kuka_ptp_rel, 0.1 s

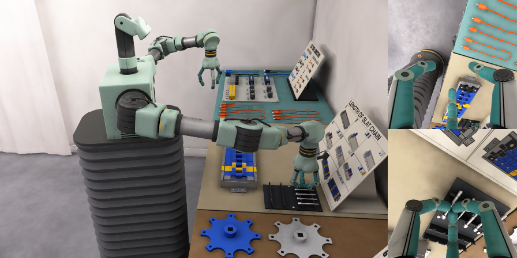R joints 82 19 -97 46 -117 93 -77, 649 -205 11, 0 0 -100, -22 -98 0, 3, tips 0 -12 132, 6 5 133, -6 5 132. L joints 110 79 -97 108 -127 126 19, 388 464 213, 0 0 -100, 83 56 0, 72, tips 0 44 146, 38 -22 147, -38 -22 146. Torso joints 397. Base. Camera 173 -1205 807, 6 89 -45, 100 -9 -4

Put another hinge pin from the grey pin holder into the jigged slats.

R: PTP_REL {A1 1.56, A2 0.64, A3 -0.26, A4 1.81, A5 0.06, A6 1.39, A7 0.47}
R: GRIP(0.0)
L: PTP_REL {A1 0.03, A2 0.06, A3 0.01, A4 0.08, A5 -0.01, A6 0.03, A7 0.01}
L: GRIP(72.5)
